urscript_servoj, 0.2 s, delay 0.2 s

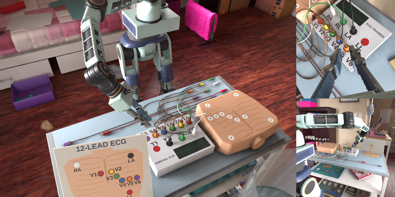R joints 69 85 69 60 143 -67 95, 600 -285 150, 30 51 -81, 87 -50 1, 21. Torso joints 422. Base. Camera 1157 -542 860, -65 31 -69, 43 90 0
servoj([1.2031, 1.4784, 1.2100, 1.0474, 2.4885, -1.1674, 1.6569])
rq_move(216)
set_torso([0.422])
set_base([0.000, 0.000, 0.0000])

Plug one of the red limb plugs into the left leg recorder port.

servoj([1.2865, 1.2888, 1.1478, 1.3167, 2.3526, -1.0132, 1.7365])
